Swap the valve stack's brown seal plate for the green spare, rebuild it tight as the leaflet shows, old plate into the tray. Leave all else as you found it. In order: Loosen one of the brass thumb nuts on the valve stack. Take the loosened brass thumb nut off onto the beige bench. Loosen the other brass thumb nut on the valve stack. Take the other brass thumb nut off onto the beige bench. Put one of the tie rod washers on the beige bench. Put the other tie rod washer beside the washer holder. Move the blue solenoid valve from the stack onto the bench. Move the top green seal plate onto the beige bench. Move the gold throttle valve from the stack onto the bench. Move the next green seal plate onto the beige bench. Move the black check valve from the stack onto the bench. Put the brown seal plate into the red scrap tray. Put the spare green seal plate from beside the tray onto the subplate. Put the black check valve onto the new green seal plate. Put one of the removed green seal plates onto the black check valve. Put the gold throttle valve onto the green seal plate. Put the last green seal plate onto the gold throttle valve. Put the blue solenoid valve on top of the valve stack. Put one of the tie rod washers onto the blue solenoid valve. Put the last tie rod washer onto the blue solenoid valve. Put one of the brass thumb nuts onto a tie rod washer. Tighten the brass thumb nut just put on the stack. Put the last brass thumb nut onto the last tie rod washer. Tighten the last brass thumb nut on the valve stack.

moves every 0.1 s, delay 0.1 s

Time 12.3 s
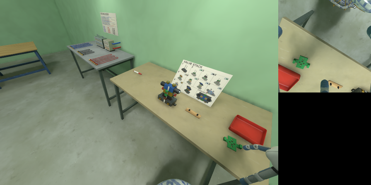C541 R608610269500600499425500567142t500418647i571541647m429541647e543532224 E542541

hold
E490502
E465506
E431511
E400517
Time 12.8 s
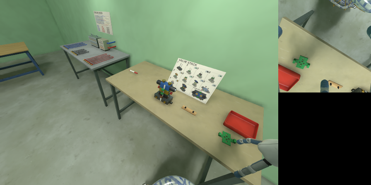C542 R605610277500600499421500561142t500418647i571541647m429541647e543531227 E537542

E382520
E382520
E401516
E435511
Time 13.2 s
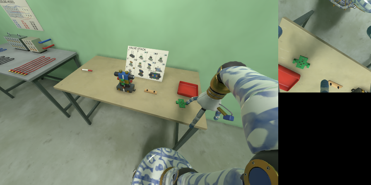C546 R570608321500600499401500517142t500418647i571541647m429541647e538530248 E510546

hold
hold
hold
hold
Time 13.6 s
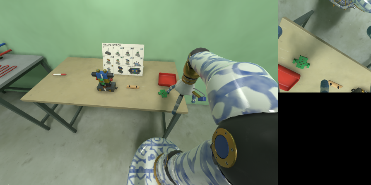C548 R554608331500600499400500501142t500418647i571541647m429541647e535529254 E500548

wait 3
R500496500e500496500
R500489500e500489500
R500481500e500482500
R500476500e500479499
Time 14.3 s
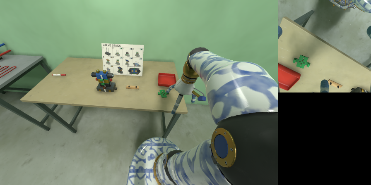C548 R554607332500600499400500500142t500418647i571541647m429541647e535529254 E500548

R500474500e500479499
R500477500e500480500
R500481500e500480500
R500487500e500480501
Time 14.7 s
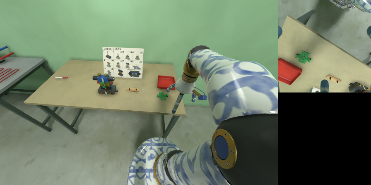C548 R554606332500600499400500500142t500418647i571541647m429541647e535529254 E500548

hold
hold
hold
hold
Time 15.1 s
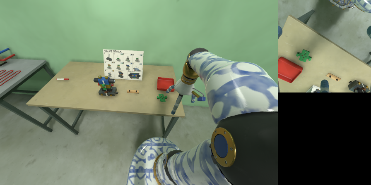C548 R554608331500600499400500500142t500418647i571541647m429541647e535529255 E500548

hold
B501501500
B504507499
B509516497
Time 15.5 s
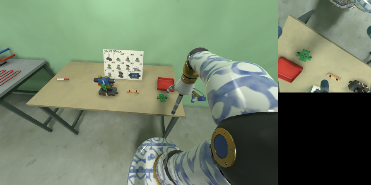C548 R554608332500600499400500500142t500418647i571541647m429541647e535529255 E500548

B515526495
B520535494
B525543493
B528549492
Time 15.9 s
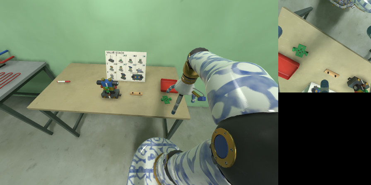C548 R554608332500600499400500500142t500418647i571541647m429541647e537529253 E500548

B531554491
B533557490
B534557490
B532555491
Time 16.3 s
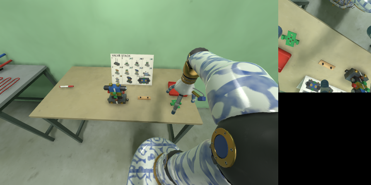C548 R554608331500600499400500500142t500418647i571541647m429541647e538529253 E500548

B530552491
B527548492
B524541493
B519532495
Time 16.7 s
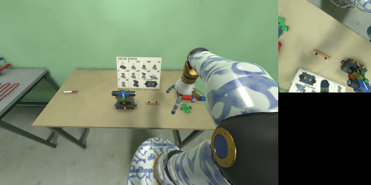C548 R554608331500600499400500500142t500418647i571541647m429541647e537529253 E500548

B513522496
R502499499 B507512498
hold
hold
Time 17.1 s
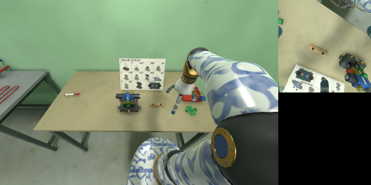C548 R554607331500600499400500500142t500418647i571541647m429541647e535529254 E500548

hold
hold
R497497502500508500500t500503500i498499500m502499500
R494494503500517500500t500508500i493496500m507496500
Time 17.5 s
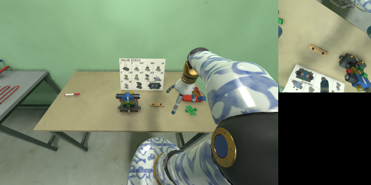C548 R554607332500600499400500502142t500418647i571541647m429541647e535529254 E500548

R486494508500530500500t500512500i490494500m510494500
R478495512500541500500t500511500i491495500m509495500
R474498514500547500500t500508500i491495500m509495500
R473500515500550501500t500506500i491495500m509495500
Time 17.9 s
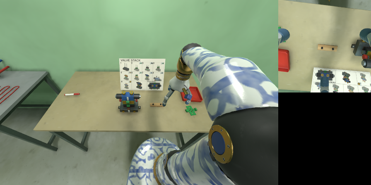C548 R547605335501600499413501550123t500431647i560535647m440535647e535529256 E500548

R472502515501551501500t500505500i491495500m509495500
R472502515501551501500t500505500i491495500m509495500
R472503515500551501500t500506500i491495500m509495500
R473504515500551501500t500507500i491494500m509494500
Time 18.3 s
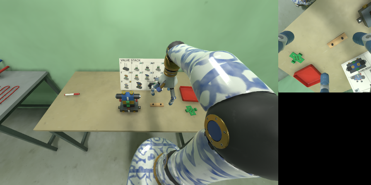C548 R535606342501600499471501596103t500438647i550529647m450529647e535529262 E500548

R473505515500551500500t500508500i490494500m509494500
R473504515501551500500t500508500i490494500m510494500
R473504515501552501500t500508500i490494500m510494500
R473505514501552501500t500508500i489494500m511494500
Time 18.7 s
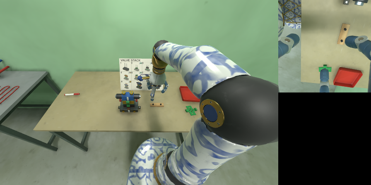C548 R523608349501600499546500589080t500447647i539522647m461522647e537530270 E500548

R473506515500551501500t500509500i489494500m511494500
R473506515500551501500t500511500i490494500m510494500
R474506515501552500500t500512500i495497500m505497500
R473507514501552500500t500513500i496498500m504498500
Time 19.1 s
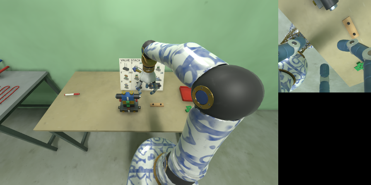C548 R511610355500600499595500532054t500458647i527516647m473516647e537531279 E500548

R473507514501551501500t500503499i497499499m503499499
R473508515500551501500t500510497i485491494m515491494
R474508515500551501500t500503500i500500499m501500500
R475508514501549500500t500507499i494496498m507496498e491508519
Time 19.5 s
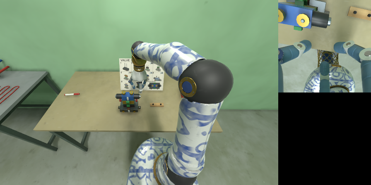C548 R500614362500600499590499457034t500469646i519511645m481511645e534534289 E500548

R481506509501537500500t500515495i486492493m514492493
R488505506500523501500t500501501i505503502m495503502
R492505504500517500500t500497502m491505503e480502498
R493504504500516500500e464501490
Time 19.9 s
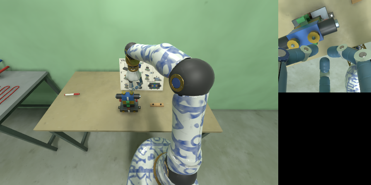C548 R493617366500600499560499420022t500477645i515509643m485509644e531537296 E500548

R491503503501515500500e458503487
R493503504501515500500m498501500e457507489
R493504505500517500500e454511490
R493504505501516500500e456514492
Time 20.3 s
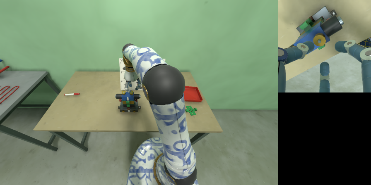C548 R489618367500600499539499408041t500472647i525514647m476514647e514539292 E500548

R496502503501510499500e473510494
R500499501e491503498
Re499500499
hold
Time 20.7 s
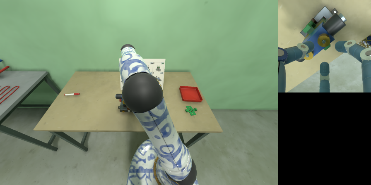C548 R488619368500600500527500404041t500472647i525514647m476514647e502543289 E500548

R500502500
R500508501
R500515502
R500519502
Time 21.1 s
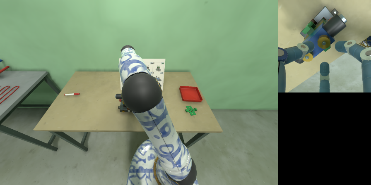C548 R488622369500600500527500404041t500472647i525514647m476514647e502543290 E500548

R501520501
R501517501
R500514500
R500508500
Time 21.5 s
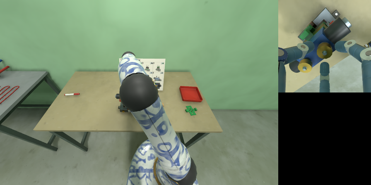C548 R488630369500600499527499404041t500472647i525514647m476514647e500545292 E500548

hold
hold
Rt500504500i497498500m503498500
Rt500506500i496497500m504498500
Ri495497500m504498500
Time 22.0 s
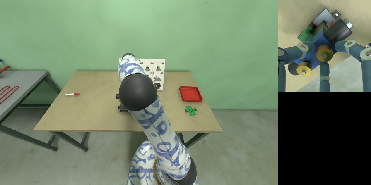C548 R488631369500600500527500404040t500472647i524514647m476514646e500546292 E500548

Rt500506500i495497500m504498500
Rt500506500i495498500m504497500
Rt500506500i495498500m504497500
Rt500503500i495497500m502499500
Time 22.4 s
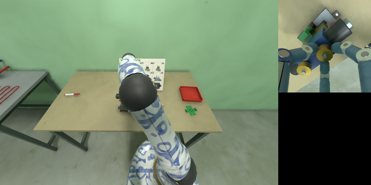C548 R488631369500600500527500404027t500480647i519511647m480512647e500545292 E500548

Rt500502499i498499499m502499499
Rt500508496i491495495m509494495
Rt500514493i485491491m516491491
Rt500512495i486492493m514491493
hold
